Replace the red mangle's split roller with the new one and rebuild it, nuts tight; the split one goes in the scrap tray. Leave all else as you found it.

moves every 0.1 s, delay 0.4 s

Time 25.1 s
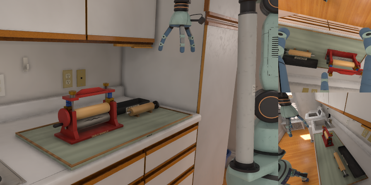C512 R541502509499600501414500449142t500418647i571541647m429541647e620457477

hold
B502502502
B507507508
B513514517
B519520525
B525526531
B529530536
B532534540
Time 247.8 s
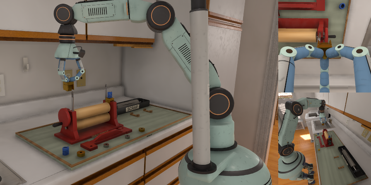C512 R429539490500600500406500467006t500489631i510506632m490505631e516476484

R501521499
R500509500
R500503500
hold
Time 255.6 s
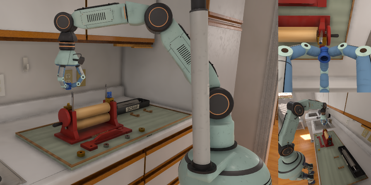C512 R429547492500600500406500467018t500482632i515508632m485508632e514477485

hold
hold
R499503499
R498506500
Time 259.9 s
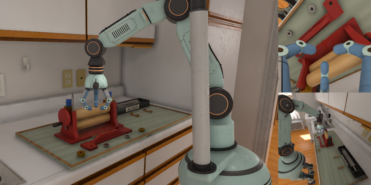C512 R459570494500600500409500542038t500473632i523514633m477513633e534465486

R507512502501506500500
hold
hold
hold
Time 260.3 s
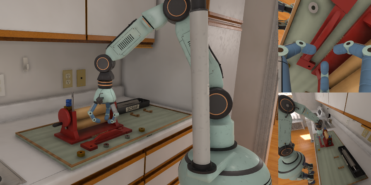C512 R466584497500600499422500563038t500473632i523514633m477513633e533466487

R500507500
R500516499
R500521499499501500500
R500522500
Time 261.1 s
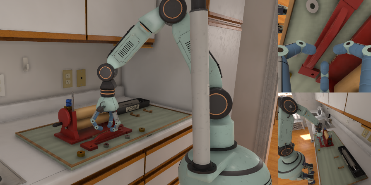C512 R468593497500600499425500566038t500473632i523514633m477513633e527469489

R500500500
Rt500505500i496497500m504497500
R500500500
Ri496498500m504497500
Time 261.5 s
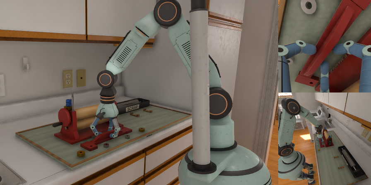C512 R468597497500600500425500566038t500473632i523514633m477513633e525470489

Rt500503500i496498500m505498500
Ri496498500m505498500
Rt500503500i496498500m505498500
Rt500498500i496498500m504497500
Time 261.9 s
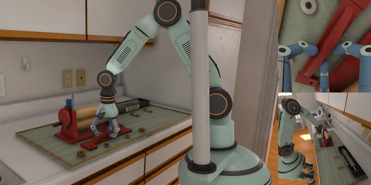C512 R468597497500600500425500566029t500478632i520511633m480511633e525470489

Ri496498500m504497500
Ri496497500m504497500
Ri496497500m505497500
Ri496497500m505497499
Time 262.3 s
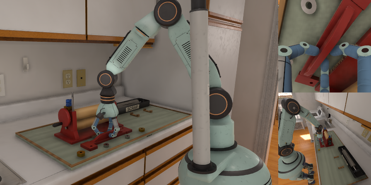C512 R468597497500600500425500566022t500480633i516509633m485509633e525470489

Ri499500500m505497499
Rm505497499
Rm505496499
Rt500502500i499499499m501498499
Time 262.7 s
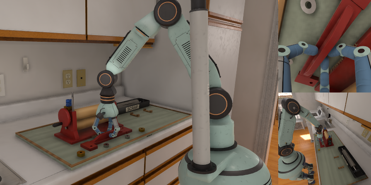C512 R468597497500600500425500566016t500477632i512507633m490506633e525470489

Rt500508497i492495494m507494493
Rt500513493i485491488m513491486
Rt500516491i482489485m518488482
Rm516488484
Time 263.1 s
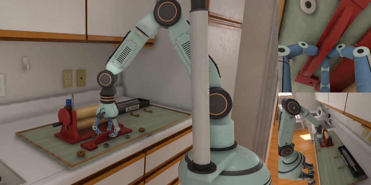C512 R468597497500600500425500566014t500477632i511507633m493505634e525470489

Rt500516491
hold
Rm516488484
hold
R500498500
R500495500
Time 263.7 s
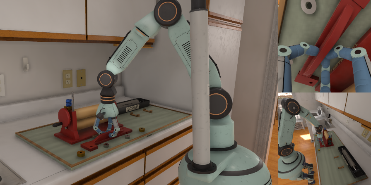C512 R468597497500600500425500566008t500480633i507506631m496505632e525470489

R500490500
R500485500
R500483500
R500482500
R499486500
hold
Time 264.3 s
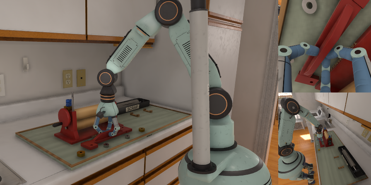C512 R468594497500600500425500566008t500480633i507506632m496506632e528469488

R500498500
hold
hold
R500492500
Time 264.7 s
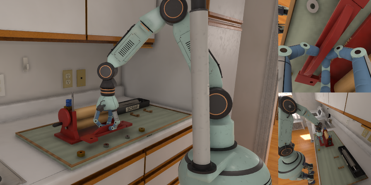C512 R468588497500600500425500566008t500480633i507506632m496506632e531467488

R500483500
R500472500
R500464500
R500457500
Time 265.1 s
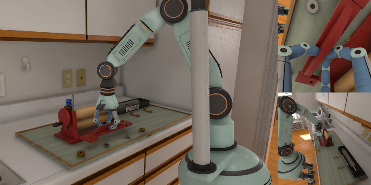C512 R468587497500600500425500566008t500480633i507506632m496506632e531467488

R500452501
R497450503
R493451505
R487455510
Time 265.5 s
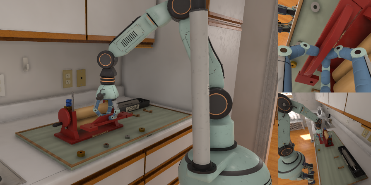C512 R468575497500600500425500566008t500480633i507506632m496506632e537464487

R480459516
R473467522
R469476526
R469489527
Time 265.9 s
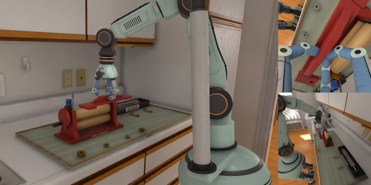C512 R465552499500600500425500566008t500480633i507506632m496506632e546461485

R470499525
R477503519
R486503512
R494501506
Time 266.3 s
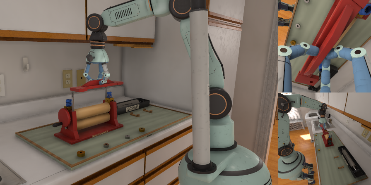C512 R453541510500600499425500566008t500480633i507506632m496506632e535465489

hold
hold
hold
R500500499501500501500
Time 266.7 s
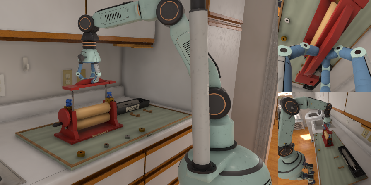C512 R446543516500600500425500566008t500480633i507506632m496506632e528469492

R501501499502500501500
R501501499502500501500
R500502499
R500504499
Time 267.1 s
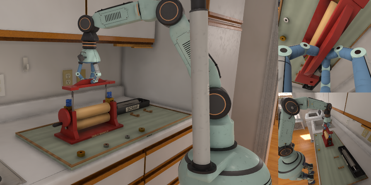C512 R445543516499600500425499566008t500480633i507506632m496506632e528469492

R501504500
R501504500
R500504500
R500502500
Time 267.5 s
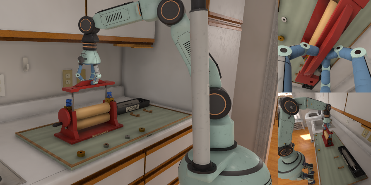C512 R446545516498600502425497566008t500480633i507506632m496506632e529469491

hold
hold
R501504500
R500509500
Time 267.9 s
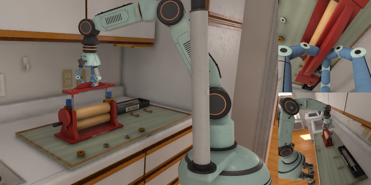C512 R446547516499600502425497566008t500480633i507506632m496506632e529469491

R500511500
R500511500
R501509500
R501507500
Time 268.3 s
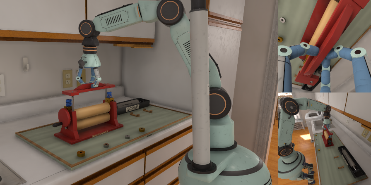C512 R446549516499600502425497566008t500480633i507506632m496506632e528469492

R500503500
hold
hold
R500502500t500508495i491494493m509493492
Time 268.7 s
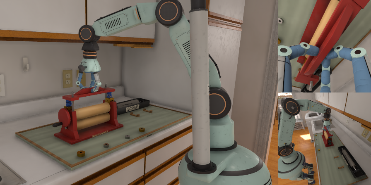C512 R446553516498600502425497566008t500480633i507506632m496506632e528470492

Rt500500501i499500500m501500500
Rt500498500i502501500m498501500
Rt500495500i504502500m496502500
Rt500489501i512506500m486507500
R500501500t500486501i514507501m484507500
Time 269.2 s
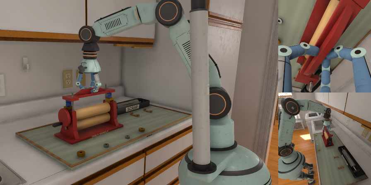C512 R446553516498600502425497566008t500480632i507506632m496506632e527470492

Rt500487501m486506500
Rt500490501
R500496500t500503499i503501500m496501500
R500488500t500509499i503500500
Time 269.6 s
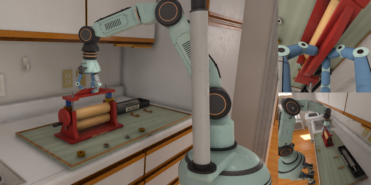C512 R446554516499600502425497566023t500474632i514510632m488510632e527470492

R502481497500499500500t500508499i499498500m501498500
R506475492500497500500t500504500
R514478485500492500500t500505500i498499500
R523490476500486500500t500505499i496498498m504497498
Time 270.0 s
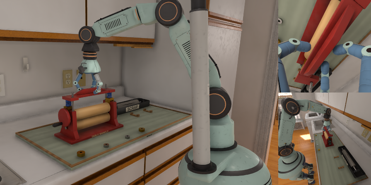C512 R446553516499600502425498566042t500466633i523514633m477514632e528469492

R526501470500483499500t500503500i499500500m501500500
R525507469500482499500t500504498i493496497m507496497
R521515472499482499500t500500501i501501501m499501501
R518524475499482499500i502501501
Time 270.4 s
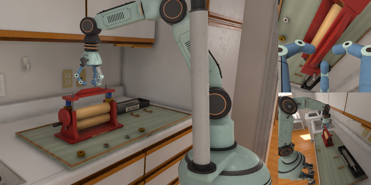C512 R450544511498600502419497559035t500474632i521512632m478512632e536465488

R513531477499482499500
R509535478499481499500
R508539479499481500500
R508540480499482500500
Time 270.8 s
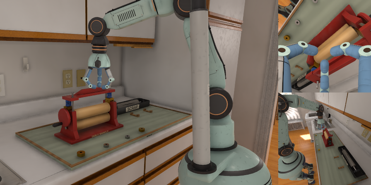C512 R460549498499600502406498535028t500477632i518511631m482511631e543462485

R508540480500482499500
R508539480500482499500
R508538480499482500500
R507537481499482500500
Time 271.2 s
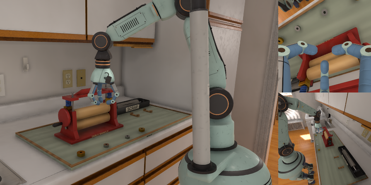C512 R464565489499600501400499508032t500476633i521512632m479512632e541462484

R506531484499485500500
R504522489499490500500
R503512493500494500500
hold
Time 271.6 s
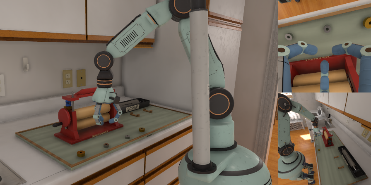C512 R467582480500600500402500480032t500476633i521512632m479512632e534465482

R501501500
hold
hold
R501507500
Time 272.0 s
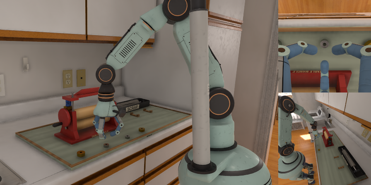C512 R469590475500600500406500467032t500476633i521512632m479512632e530467481

R501514500
R501519500
R501521500t500506500i496498500m504498500
R500517500
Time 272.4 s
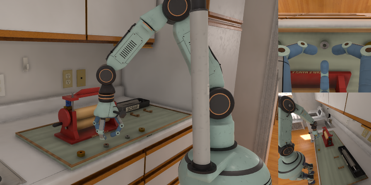C512 R469590476500600500406500467032t500476633i521512632m479512632e529467481

R500511500i496498500m504498500
R500505500t500504500i496497500m504497500
Rt500503500i496497500m504497500
Rt500503500i496498500m504497500
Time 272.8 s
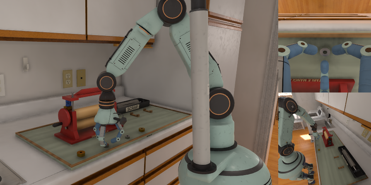C512 R470599475500600500406500467028t500479633i520511633m481511632e524470481

Rt500501500i499500500m499500500
Rt500501498i497499498m503499498
Rt500503497i495497496m505497496
R500500500t500504496i493496495m508496495
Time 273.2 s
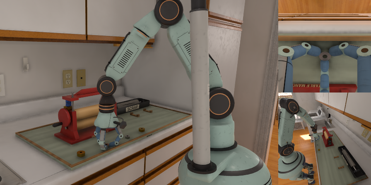C512 R469600475500600500406500467019t500483633i515509633m485509633e523470481

R500495500t500504498
R500488500m506497497
R499481501i494497497
R497475502
R492468504
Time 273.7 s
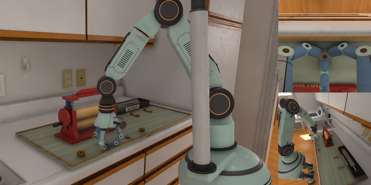C512 R470600475500600500406500467017t500484631i514508632m486508631e524470481

R488461507
R484456510
R482455511
R481456511
